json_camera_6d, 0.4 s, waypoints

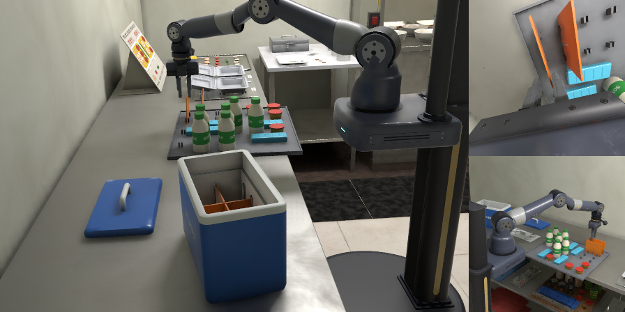R -178 -223 1845, 4 92 39, 100 -4 0, 22. Base. Camera 629, -4 -92 -39
{"arm": {"position": [-0.178, -0.223, 1.845], "rotation": [-0.014, -0.392, 0.920, 0.999, -0.044, -0.003], "gripper": 0.022}, "base": [0.000, 0.000, 0.000]}

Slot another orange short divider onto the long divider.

{"arm": {"position": [-0.178, -0.217, 1.848], "rotation": [-0.023, -0.393, 0.919, 0.999, -0.046, 0.005], "gripper": 0.022}, "base": [0.000, 0.000, 0.000]}
